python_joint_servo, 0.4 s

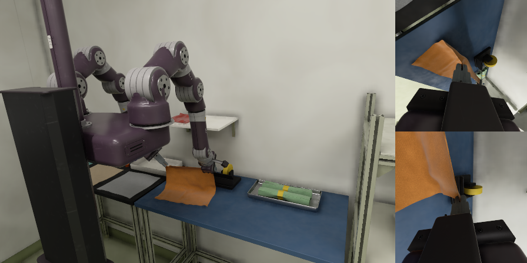R joints -5 61 64 48 -8 -40 -88, 534 -128 949, 71 15 -69, 68 14 72, 2. L joints 8 54 65 50 104 34 -53, 475 127 960, 36 -50 -79, 71 -40 58, 2. Torso joints 989. Base. Camera -502 -695 1480, 82 51 -27, 51 -86 -6
right.servo_j([-0.088, 1.064, 1.119, 0.840, -0.134, -0.690, -1.544])
right.gripper.move(0.002)
left.servo_j([0.147, 0.951, 1.133, 0.868, 1.808, 0.598, -0.919])
left.gripper.move(0.002)
torso.move(0.989)
base.move(0.000, 0.000, 0.000)

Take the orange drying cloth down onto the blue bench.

right.servo_j([-0.081, 1.079, 1.144, 0.859, -0.116, -0.692, -1.556])
right.gripper.move(0.001)
left.servo_j([0.140, 0.997, 1.142, 0.841, 1.753, 0.587, -0.987])
left.gripper.move(0.000)
